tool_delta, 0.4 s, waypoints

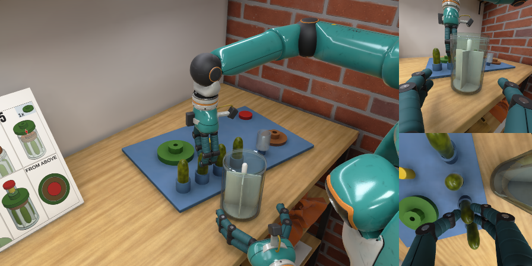R 20 520 728, 0 100 0, 37 0 -93, 16, tips 0 -16 146, 12 17 147, -12 18 146. L 123 547 555, -22 3 98, 98 -1 22, 122, tips 0 70 145, 12 -69 147, -12 -69 147. Base. Camera 609, 1 53 85, 100 -2 0

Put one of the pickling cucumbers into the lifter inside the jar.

R507536355500501487486t500507498i500494498m500495498 L500500500500500500499i500500500m500500500 B500500500
